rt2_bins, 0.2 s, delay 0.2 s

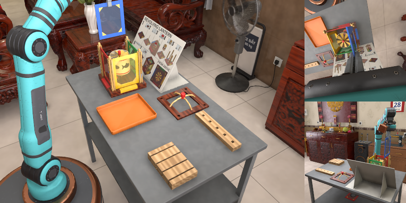R 688 131 429, 0 -1 -100, 37 93 -1, 2. Base. Camera -209 -936 918, 58 51 -63, 65 -76 -1

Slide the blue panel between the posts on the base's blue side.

0 128 128 128 128 128 128 254 128 128 128
